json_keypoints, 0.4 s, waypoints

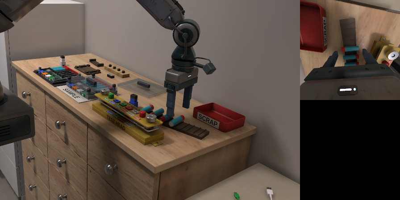R 526 -324 961, 0 0 -100, -98 -19 0, 79. Base. Camera -175 -922 1336, 65 67 -36, 74 -67 7
{"arm": {"points": [525.6, -324.2, 1081.2, 574.5, -314.6, 961.4, 477.7, -333.0, 961.0]}, "base": [0.0, 0.0, 0.000]}

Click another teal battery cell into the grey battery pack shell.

{"arm": {"points": [525.7, -323.5, 1056.5, 574.0, -313.6, 936.7, 478.2, -332.6, 936.3]}}
